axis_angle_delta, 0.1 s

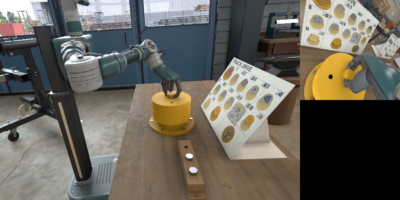R 481 -321 147, 2 -2 -100, 74 -67 2, 27, tips 15 26 124, 24 67 125, 6 68 124, -10 43 56, -22 42 51. Base. Camera 306 -1056 453, 10 91 -40, 99 -13 -6

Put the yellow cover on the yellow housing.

position: -0.2 0.1 -1.6; rotation: -0.08 0.99 0.09 0.8; gripper: 1.2; thumb: 0.5 4.1 -1.9; index: -0.3 -2.1 -0.8; middle: -0.1 -2.0 -0.8; ring: 0.0 0.0 0.0; little: 0.0 0.0 0.0
base: 0.0 0.0 0.0
